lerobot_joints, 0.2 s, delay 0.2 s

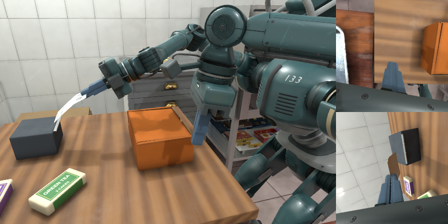R joints 119 10 -121 69 -119 47 -11, 728 -60 175, 91 0 -42, -42 -2 -91, 0. L joints 136 41 -119 89 -62 86 29, 501 234 161, 17 -3 -99, -18 -98 0, 0. Torso joints 245. Base. Camera 657 578 385, -24 -88 -41, -96 26 0
{"right_j1.pos": 119.1, "right_j2.pos": 10.4, "right_j3.pos": -120.7, "right_j4.pos": 68.5, "right_j5.pos": -119.2, "right_j6.pos": 46.9, "right_j7.pos": -11.0, "right_grip.pos": 0, "left_j1.pos": 136.1, "left_j2.pos": 41.1, "left_j3.pos": -119.5, "left_j4.pos": 88.7, "left_j5.pos": -61.9, "left_j6.pos": 86.1, "left_j7.pos": 29.4, "left_grip.pos": 0, "t1.pos": 245.2, "forward.pos": 0.0, "left.pos": 0.0, "turn_left.pos": 0.0}

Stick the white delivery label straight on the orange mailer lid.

{"right_j1.pos": 128.8, "right_j2.pos": 13.5, "right_j3.pos": -120.3, "right_j4.pos": 93.8, "right_j5.pos": -122.6, "right_j6.pos": 59.6, "right_j7.pos": 5.9, "right_grip.pos": 1, "left_j1.pos": 136.2, "left_j2.pos": 41.0, "left_j3.pos": -119.5, "left_j4.pos": 88.7, "left_j5.pos": -61.9, "left_j6.pos": 86.2, "left_j7.pos": 29.4, "left_grip.pos": 0, "t1.pos": 244.5, "forward.pos": 0.1, "left.pos": -0.2, "turn_left.pos": 0.0}
